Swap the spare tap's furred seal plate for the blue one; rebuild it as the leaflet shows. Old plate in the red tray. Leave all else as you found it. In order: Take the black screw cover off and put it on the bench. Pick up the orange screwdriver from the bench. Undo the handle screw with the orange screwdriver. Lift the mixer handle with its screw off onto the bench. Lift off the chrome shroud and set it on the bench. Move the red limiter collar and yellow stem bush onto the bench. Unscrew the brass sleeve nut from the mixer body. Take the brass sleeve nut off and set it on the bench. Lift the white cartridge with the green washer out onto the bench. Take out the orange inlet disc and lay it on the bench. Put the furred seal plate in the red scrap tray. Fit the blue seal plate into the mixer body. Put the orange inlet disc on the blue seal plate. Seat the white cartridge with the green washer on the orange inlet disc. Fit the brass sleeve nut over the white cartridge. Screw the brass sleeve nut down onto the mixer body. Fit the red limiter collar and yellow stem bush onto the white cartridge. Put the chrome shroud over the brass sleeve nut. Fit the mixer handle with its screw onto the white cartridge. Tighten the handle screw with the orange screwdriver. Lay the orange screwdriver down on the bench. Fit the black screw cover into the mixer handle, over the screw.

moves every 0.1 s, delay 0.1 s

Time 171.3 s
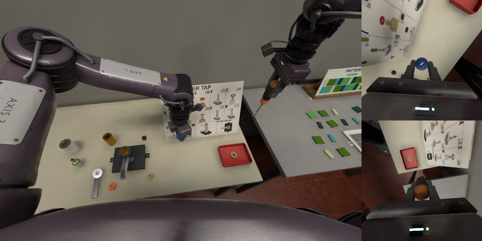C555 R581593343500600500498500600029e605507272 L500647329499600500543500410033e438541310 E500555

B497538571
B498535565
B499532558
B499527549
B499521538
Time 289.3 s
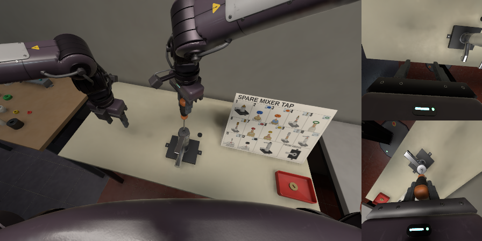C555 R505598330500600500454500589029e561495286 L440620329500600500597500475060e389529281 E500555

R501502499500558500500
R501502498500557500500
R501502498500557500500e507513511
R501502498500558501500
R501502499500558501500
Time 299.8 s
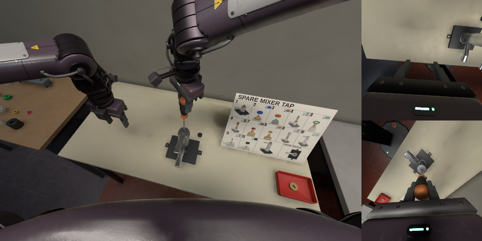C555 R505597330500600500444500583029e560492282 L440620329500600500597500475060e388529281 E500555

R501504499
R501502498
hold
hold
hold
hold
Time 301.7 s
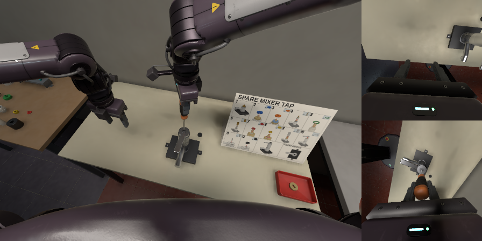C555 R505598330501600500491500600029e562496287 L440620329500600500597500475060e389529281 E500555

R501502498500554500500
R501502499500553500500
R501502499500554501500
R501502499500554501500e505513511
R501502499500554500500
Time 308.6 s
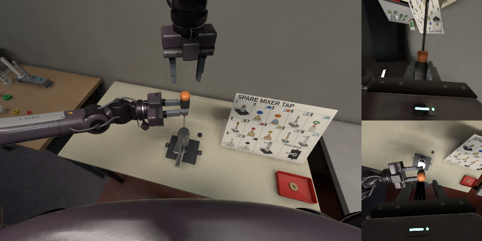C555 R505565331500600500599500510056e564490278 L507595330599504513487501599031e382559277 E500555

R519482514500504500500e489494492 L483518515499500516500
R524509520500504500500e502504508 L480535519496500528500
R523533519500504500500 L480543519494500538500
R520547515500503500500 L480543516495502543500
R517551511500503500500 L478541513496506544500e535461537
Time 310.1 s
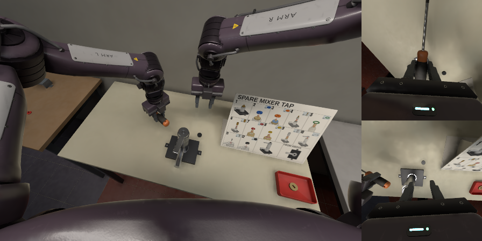C555 R525619348500600499599500489043e575518300 L474644352500600499579500562031e426537308 E500555

R505552504500503500500e499541515 L484536513501543500500e504533505
R505552503501504500500e498542512 L484539514501536500500e507537503
R505552502501504500500e496542510 L483542514500525500500e511539502
R503552502501504500500e494543508 L483543514500513500500e515541500
R503552501500504500500 L485542512
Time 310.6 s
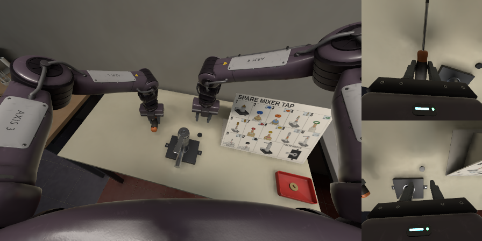C555 R528649351500600499598500482043e576540308 L466666361500600499600500496031e429555309 E500555

R502551500500503500500 L491536506501500500500
R501545500501503500500 L497525502
R501535498 L499516499e513521497
R500522498501501501500 L501509498
R501509499
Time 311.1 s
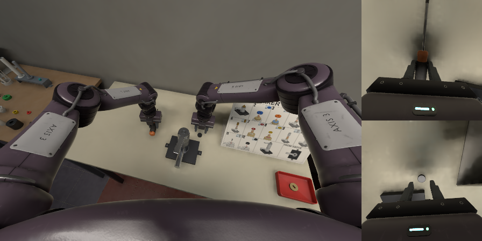C555 R529675351500600499597499476043e570559309 L461684365500600500600500492031e436570308 E500555

hold
hold
hold
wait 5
R499499500
hold
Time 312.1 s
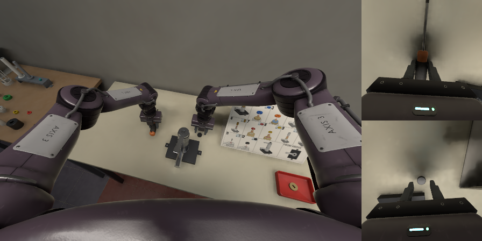C555 R529678352500600500597500476043e570561310 L461684365500600500600500492031e436571308 E500555

hold
hold
L500503497500500500517
hold
hold
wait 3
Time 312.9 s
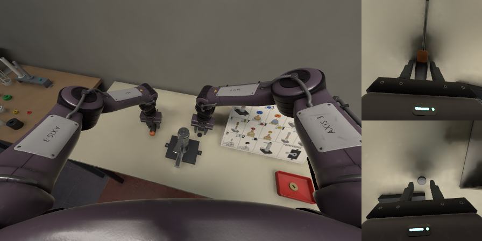C555 R529678352500600500597500476043e570561309 L461685365500600499600500492048e437572308 E500555

R500502498
R500510498 L500498498
R500515498 L500496498
R500515498e492518499 L499490498
R500510499500501500460e495516498 L499482498
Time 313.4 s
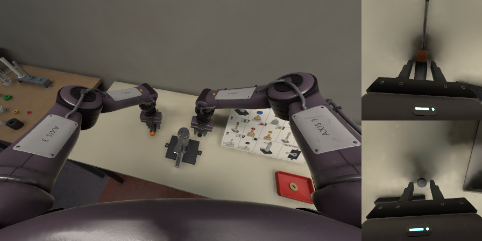C555 R529682352500600500597500476043e568563309 L461684365500600500600500492048e436572308 E500555

R500505498500501500460 L499474498
R500500498500500500460 L500469498
R501498499501500500461 L500467498
R501499499 L500470498
R501499499500500500500 L500476498
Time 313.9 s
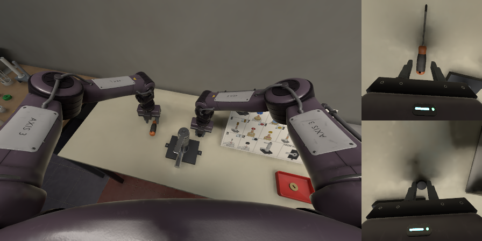C555 R529684351500600500597500475026e568567308 L461669365500600500600500492048e429562309 E500555

L500484498
R500499499 L500492498
hold
hold
hold
hold
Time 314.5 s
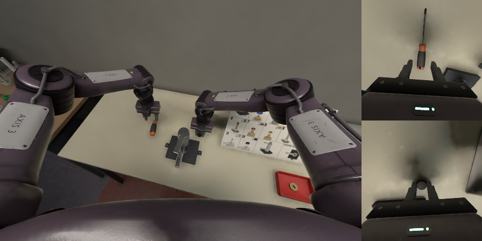C555 R529684351500600500597500475026e568567308 L461664365500600500600500492048e427557309 E500555

hold
hold
L499500498
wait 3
R501491499
R500481499
R499470498
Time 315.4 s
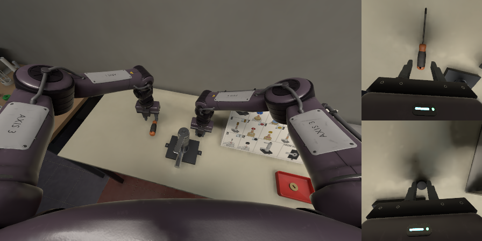C555 R529683351500600500597500475026e569566308 L461664364500600500600500492048e427557309 E500555

R497461496
R495455493
R493453491
R490453489
R486454486
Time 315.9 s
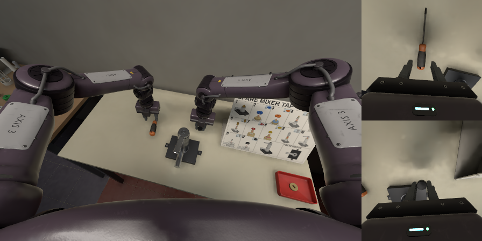C555 R527662350500600500597500475026e576553308 L461664365500600500600500492048e426557309 E500555

R483457483
R481459482e495477499
R478461479
R475465476
R472472474e486482500
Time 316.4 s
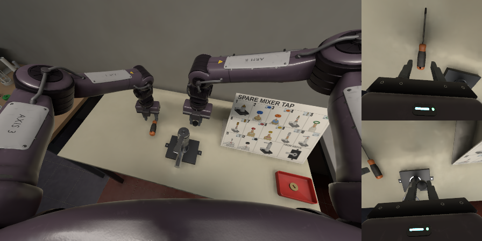C555 R517638341500600500597500475026e577540307 L461664365500600500600500492048e426557309 E500555

R472480473e479483501
R480495479e483493502
R488507488
R496508495
R500502498 L501499499
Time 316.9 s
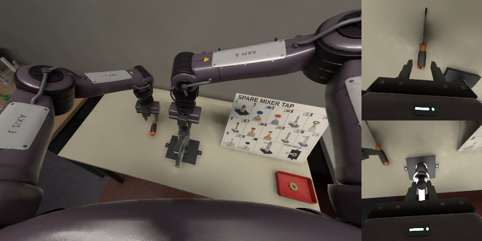C555 R505632330500600500597500475026e570534308 L461664365500600500600500493048e427558309 E500555

hold
hold
hold
hold
R501504499
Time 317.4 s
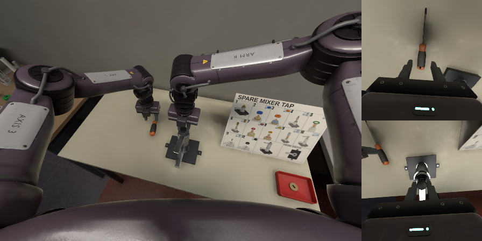C555 R504632330500600500597500475026e569535308 L461664365500600500600500492048e427557309 E500555

R501507500
R501509499501500500500
R501509499
R500505498
hold
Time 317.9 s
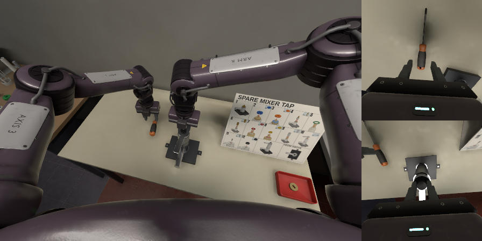C555 R505636330500600500597500475026e569537308 L461664365500600500600500492048e427557309 E500555

hold
R501501499
R501502499
R501506499
R501509498
R501507498
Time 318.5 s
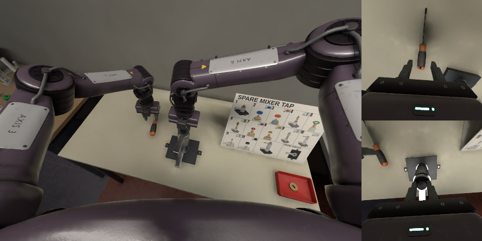C555 R504636330500600501597500475026e569537309 L461664365500600500600500492048e427558309 E500555

R500503498
R500500499
R501497498
R501497498
R500497498
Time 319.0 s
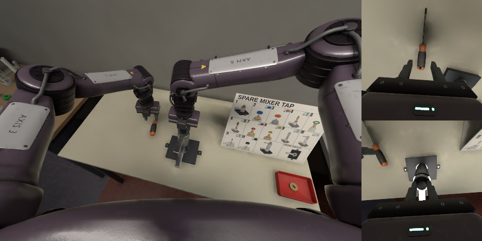C555 R505636330500600500597500475026e569537308 L461664365500600499600500492048e427558309 E500555

R500497498
hold
R500497498500500500513
hold
hold
hold
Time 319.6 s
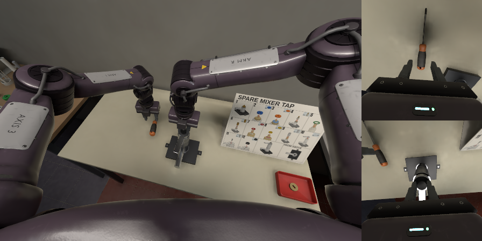C555 R504636329500600500597500475027e569537308 L461664364500600500600500492048e427557308 E500555

hold
hold
R501499500
R501490499
R502480498
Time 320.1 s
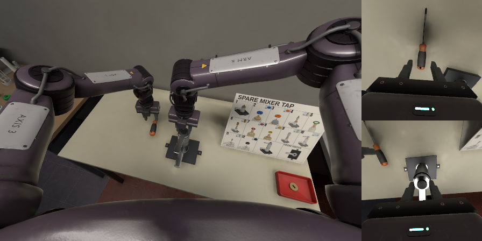C555 R505635330500600500597500475039e569537308 L461664365500600500600500492048e427557309 E500555

R507474497
R515472495e514482492
R528471491e524472485
R538472488e533474481
R534478489e530486484
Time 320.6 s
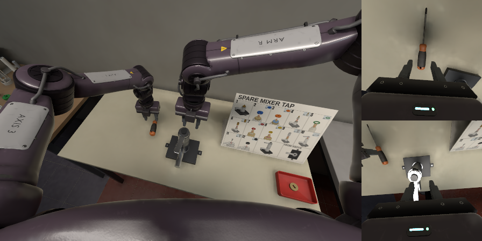C555 R514620327500600501597500475039e577526304 L461664365500600500600500492048e427557309 E500555

R524485492e521493489
R512492496
hold
hold
R499500498
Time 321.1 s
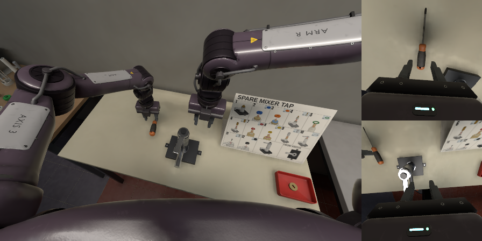C555 R522615325500600500597500475039e587522298 L461664365500600500600500492048e427558309 E500555

hold
hold
hold
hold
hold
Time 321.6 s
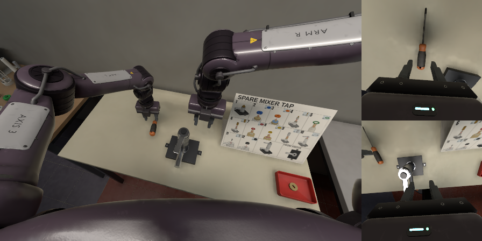C555 R522615325500600500597500475039e587522298 L461664365500600500600500492048e427558309 E500555

hold
hold
hold
hold
hold
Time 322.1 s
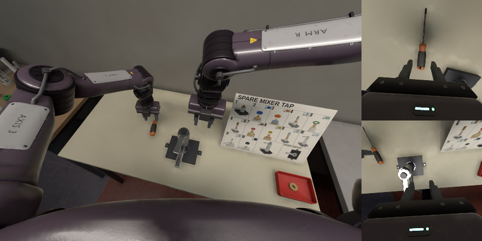C555 R522615325500600500597500475039e587522298 L461664365500600500600500492048e427558309 E500555

hold
hold
hold
hold
hold
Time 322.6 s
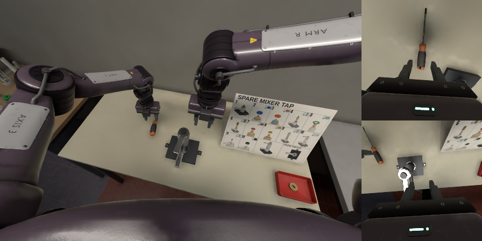C555 R522615325500600500597500475039e587522298 L461664365500600500600500492048e427558309 E500555

done
